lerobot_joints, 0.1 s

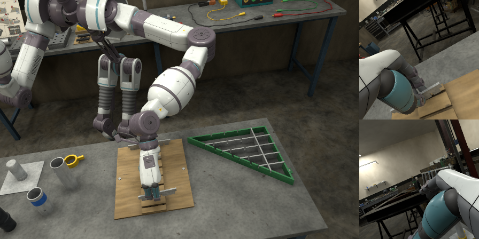R joints 69 7 -15 133 26 -86 69, 659 30 487, 39 83 -41, 90 -24 38, 119, tips 21 -14 152, 30 130 154, 6 130 155. L joints 70 82 -55 95 48 -56 61, 702 679 67, 6 4 -100, -82 -57 -7, 0, tips 21 -47 153, 33 -67 155, 9 -68 154. Torso joints 469. Base. Camera 1122 1021 890, -66 -32 -68, -37 93 -8
{"right_j1.pos": 69.4, "right_j2.pos": 6.6, "right_j3.pos": -15.0, "right_j4.pos": 133.3, "right_j5.pos": 25.9, "right_j6.pos": -86.2, "right_j7.pos": 69.0, "right_grip.pos": 100, "right_thumb_x.pos": 21.3, "right_thumb_y.pos": -13.6, "right_thumb_z.pos": 151.9, "right_index_x.pos": 29.9, "right_index_y.pos": 129.6, "right_index_z.pos": 153.6, "right_middle_x.pos": 5.7, "right_middle_y.pos": 130.3, "right_middle_z.pos": 154.5, "left_j1.pos": 69.9, "left_j2.pos": 81.7, "left_j3.pos": -55.2, "left_j4.pos": 95.5, "left_j5.pos": 47.9, "left_j6.pos": -56.2, "left_j7.pos": 60.7, "left_grip.pos": 0, "left_thumb_x.pos": 21.1, "left_thumb_y.pos": -47.1, "left_thumb_z.pos": 152.6, "left_index_x.pos": 33.1, "left_index_y.pos": -67.0, "left_index_z.pos": 154.6, "left_middle_x.pos": 9.1, "left_middle_y.pos": -67.6, "left_middle_z.pos": 154.4, "t1.pos": 469.1, "forward.pos": 0.0, "left.pos": 0.0, "turn_left.pos": 0.0}

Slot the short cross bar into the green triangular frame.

{"right_j1.pos": 69.4, "right_j2.pos": 6.6, "right_j3.pos": -15.0, "right_j4.pos": 133.4, "right_j5.pos": 25.8, "right_j6.pos": -86.3, "right_j7.pos": 69.0, "right_grip.pos": 100, "right_thumb_x.pos": 21.2, "right_thumb_y.pos": -13.5, "right_thumb_z.pos": 151.9, "right_index_x.pos": 30.0, "right_index_y.pos": 129.5, "right_index_z.pos": 153.6, "right_middle_x.pos": 5.7, "right_middle_y.pos": 130.2, "right_middle_z.pos": 154.5, "left_j1.pos": 68.5, "left_j2.pos": 85.3, "left_j3.pos": -54.9, "left_j4.pos": 98.8, "left_j5.pos": 46.2, "left_j6.pos": -60.6, "left_j7.pos": 69.8, "left_grip.pos": 0, "left_thumb_x.pos": 23.2, "left_thumb_y.pos": -62.5, "left_thumb_z.pos": 147.3, "left_index_x.pos": 31.6, "left_index_y.pos": -59.4, "left_index_z.pos": 151.5, "left_middle_x.pos": 8.4, "left_middle_y.pos": -60.6, "left_middle_z.pos": 151.2, "t1.pos": 469.1, "forward.pos": -0.1, "left.pos": 0.0, "turn_left.pos": 0.0}
